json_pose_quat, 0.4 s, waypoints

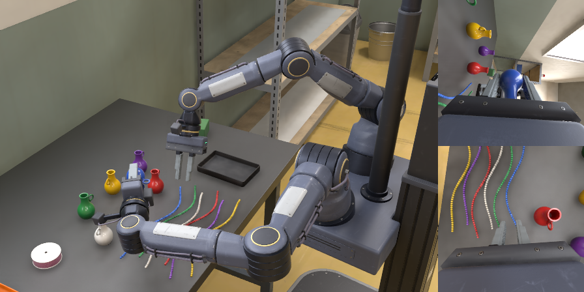R 450 281 57, -15 40 -90, 94 33 -1, 21. L 463 458 150, 67 -74 2, 5 7 100, 48. Camera -389 1272 956, 50 -69 -52, -81 -58 0
{"right": {"position": [0.450, 0.281, 0.057], "rotation": [0.181, -0.566, -0.795, -0.124], "gripper": 0.021}, "left": {"position": [0.463, 0.458, 0.150], "rotation": [0.676, 0.643, 0.278, 0.228], "gripper": 0.048}}

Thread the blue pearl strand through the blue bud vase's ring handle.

{"right": {"position": [0.442, 0.307, 0.027], "rotation": [0.180, -0.566, -0.795, -0.125]}, "left": {"gripper": 0.039}}
